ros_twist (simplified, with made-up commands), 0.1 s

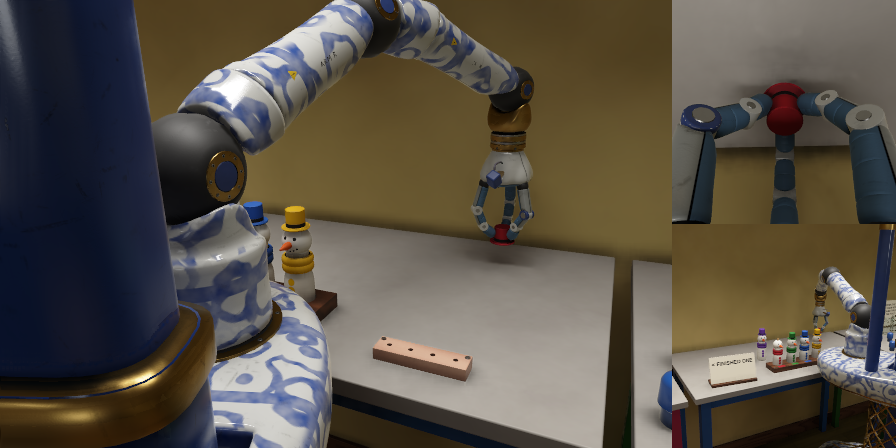R 519 -397 67, 0 -1 -100, 80 59 0, 24, tips 0 -20 147, 18 11 146, -17 11 147. Base. Camera -426 -204 392, 94 12 -31, 11 -99 -4

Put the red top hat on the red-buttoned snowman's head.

twist: {linear: {x: -0.014, y: 0.215, z: 0.106}, angular: {x: 0.00, y: 0.00, z: 0.00}}
gripper: {position: 0.009}
thumb: {thumb_x: 0.000, thumb_y: 0.010, thumb_z: -0.004}
index: {index_x: -0.010, index_y: -0.006, index_z: -0.007}
middle: {middle_x: 0.005, middle_y: -0.010, middle_z: -0.004}
cmd_vel: {linear: {x: 0.000, y: 0.000}, angular: {z: 0.00}}
